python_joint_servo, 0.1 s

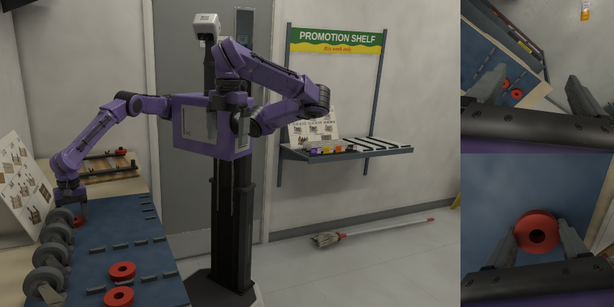R joints 107 -16 -2 50 26 -67 137, 635 -112 21, 0 0 -100, 95 -31 0, 62. L joints 152 68 55 97 58 142 151, 436 392 357, 0 0 -100, 0 100 0, 94. Torso joints 778. Base. Camera 1098 906 550, -77 -58 -27, -61 79 2
right.servo_j([1.875, -0.272, -0.028, 0.879, 0.446, -1.163, 2.387])
right.gripper.move(0.062)
left.servo_j([2.645, 1.192, 0.952, 1.701, 1.007, 2.485, 2.632])
left.gripper.move(0.094)
torso.move(0.778)
base.move(0.000, 0.000, 0.000)

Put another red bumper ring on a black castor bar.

right.servo_j([1.911, -0.272, -0.022, 0.906, 0.452, -1.174, 2.392])
right.gripper.move(0.052)
left.servo_j([2.646, 1.193, 0.952, 1.702, 1.006, 2.486, 2.632])
